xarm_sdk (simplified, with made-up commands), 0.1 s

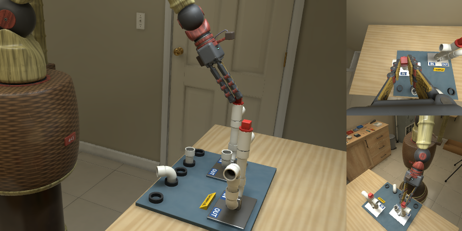R 695 178 272, 59 -4 -81, -7 -100 0, 21. Camera 800 -898 585, -26 90 -35, 96 29 4
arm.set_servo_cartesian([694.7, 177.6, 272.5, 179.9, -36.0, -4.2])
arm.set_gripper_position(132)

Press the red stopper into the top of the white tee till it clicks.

arm.set_servo_cartesian([693.0, 177.0, 260.4, 179.6, -33.7, -4.0])
arm.set_gripper_position(0)
